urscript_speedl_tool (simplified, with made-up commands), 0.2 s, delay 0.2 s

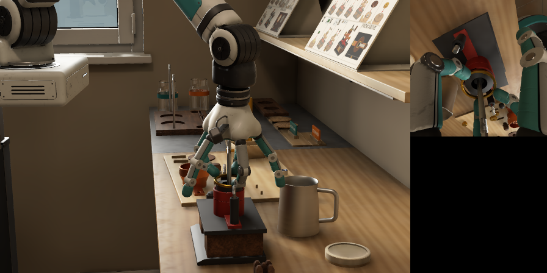R 43 356 1191, -3 99 10, -30 -11 95, 50, tips 0 -33 134, 90 -29 145, 19 27 134, -20 27 134, -89 -29 145. Base. Camera 488, 0 22 97, 100 1 0

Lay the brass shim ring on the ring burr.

speedl(in_tool([0.001, 0.009, 0.003, 0.00, 0.00, 0.00]), a=5)
rq_move(198)
set_thumb([0.000, 0.000, 0.000])
set_index([0.000, 0.000, 0.000])
set_middle([0.000, 0.000, 0.000])
set_ring([0.000, 0.000, 0.000])
set_little([0.000, 0.000, 0.000])
set_base([0.000, 0.000, 0.00])
